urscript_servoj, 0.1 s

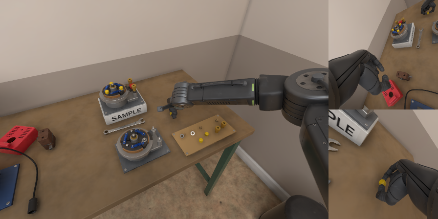R joints 97 23 -115 89 59 -52 71, 607 -51 17, 0 -4 -100, 98 19 -1, 4, tips 14 27 90, 16 49 92, 6 38 53, -9 36 47, -18 35 42. L joints 109 94 -79 109 100 -81 -1, 419 431 246, 0 0 -100, -95 31 0, 4, tips 15 -27 91, 15 -51 91, 6 -36 63, -8 -34 55, -18 -33 50. Torso joints 614. Base. Camera 136 -1 489, 73 -2 -68, -3 -100 0
servoj([1.6982, 0.3988, -2.0008, 1.5492, 1.0317, -0.9144, 1.2383]) # right
rq_move(242) # right
set_thumb([0.014, 0.027, 0.090]) # right
set_index([0.016, 0.049, 0.092]) # right
set_middle([0.006, 0.038, 0.053]) # right
set_ring([-0.009, 0.036, 0.047]) # right
set_little([-0.018, 0.035, 0.042]) # right
servoj([1.8955, 1.6392, -1.3789, 1.8954, 1.7382, -1.4142, -0.0147]) # left
rq_move(244) # left
set_thumb([0.015, -0.027, 0.091]) # left
set_index([0.015, -0.051, 0.091]) # left
set_middle([0.006, -0.036, 0.063]) # left
set_ring([-0.008, -0.034, 0.055]) # left
set_little([-0.018, -0.033, 0.050]) # left
set_torso([0.614])
set_base([0.000, 0.000, 0.0000])

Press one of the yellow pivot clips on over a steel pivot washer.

servoj([1.5997, 0.5569, -1.9080, 1.5495, 1.1617, -0.6320, 1.1722]) # right
rq_move(255) # right
set_thumb([0.015, 0.033, 0.088]) # right
set_index([0.017, 0.042, 0.088]) # right
set_middle([0.006, 0.038, 0.052]) # right
set_ring([-0.008, 0.035, 0.047]) # right
set_little([-0.018, 0.035, 0.043]) # right
servoj([1.8945, 1.6401, -1.3799, 1.8951, 1.7377, -1.4128, -0.0161]) # left
rq_move(243) # left
set_thumb([0.015, -0.028, 0.091]) # left
set_middle([0.006, -0.036, 0.062]) # left
set_little([-0.017, -0.033, 0.049]) # left
set_base([0.000, 0.000, 0.0001])
